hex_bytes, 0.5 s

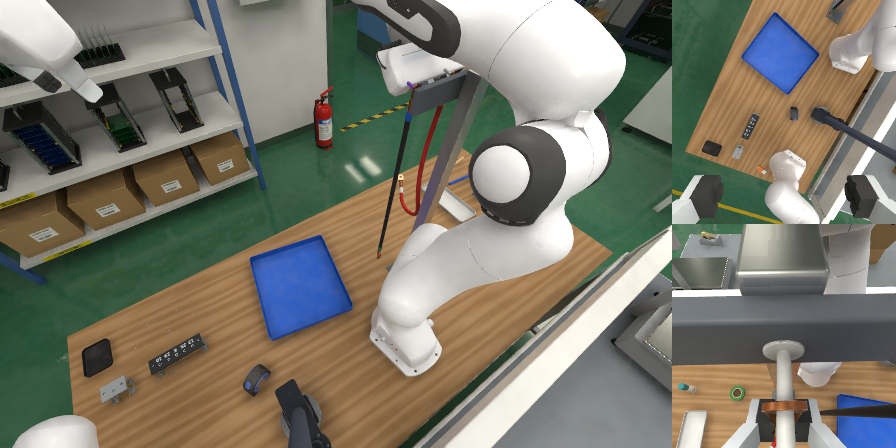R 209 295 541, 43 58 -69, -85 0 -53, 11. L -303 161 320, 26 95 16, 86 -15 -49, 80. Camera 1666, 0 79 61, 100 0 0

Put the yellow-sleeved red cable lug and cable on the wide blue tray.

72480A65278F771855FFF801801800800800801000
